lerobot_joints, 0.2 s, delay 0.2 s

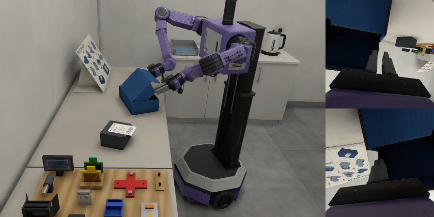R joints 107 25 35 123 -153 -91 165, 532 -114 118, 93 9 -34, -9 100 2, 2. L joints 91 33 54 129 -137 -116 160, 486 112 129, 92 10 -38, -11 99 0, 18. Torso joints 750. Base. Camera 920 1481 793, -29 -83 -47, -95 30 6
{"right_j1.pos": 107.4, "right_j2.pos": 25.1, "right_j3.pos": 35.0, "right_j4.pos": 123.5, "right_j5.pos": -152.7, "right_j6.pos": -90.8, "right_j7.pos": 164.5, "right_grip.pos": 2, "left_j1.pos": 90.6, "left_j2.pos": 32.8, "left_j3.pos": 54.5, "left_j4.pos": 128.7, "left_j5.pos": -136.7, "left_j6.pos": -116.4, "left_j7.pos": 160.5, "left_grip.pos": 19, "t1.pos": 750.0, "forward.pos": 0.0, "left.pos": 0.0, "turn_left.pos": 0.0}

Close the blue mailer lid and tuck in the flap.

{"right_j1.pos": 107.1, "right_j2.pos": 25.1, "right_j3.pos": 35.1, "right_j4.pos": 123.4, "right_j5.pos": -152.7, "right_j6.pos": -91.2, "right_j7.pos": 164.7, "right_grip.pos": 0, "left_j1.pos": 102.3, "left_j2.pos": 42.9, "left_j3.pos": 59.2, "left_j4.pos": 134.2, "left_j5.pos": -121.3, "left_j6.pos": -100.0, "left_j7.pos": 144.1, "left_grip.pos": 19, "t1.pos": 749.9, "forward.pos": 0.0, "left.pos": 0.0, "turn_left.pos": 0.0}
